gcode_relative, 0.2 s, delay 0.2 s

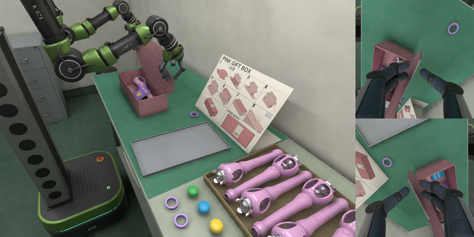R 544 -240 216, -1 19 -98, -94 34 7, 22, tips 0 -19 144, 12 20 145, -12 20 145. L 545 244 216, -1 -19 -98, 94 34 -7, 21, tips 0 18 144, 12 -20 145, -12 -20 145. Base. Camera 159 -1057 628, 37 72 -58, 89 -46 0

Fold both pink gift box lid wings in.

T1 G91 G1 X-2.8 Y-0.3 Z-0.5 A0.0 B0.0 C0.0 S14.3
T1 M100 (thumb) 0.0 2.9 0.0
T1 M100 (index) 0.0 -3.1 -0.1
T1 M100 (middle) 0.0 -3.1 -0.1
T2 G91 G1 X-2.5 Y0.0 Z-0.4 A0.2 B-0.1 C0.0 S13.8
T2 M100 (thumb) 0.0 -2.9 -0.5
T2 M100 (index) 0.0 3.1 -0.1
T2 M100 (middle) 0.0 3.1 -0.1
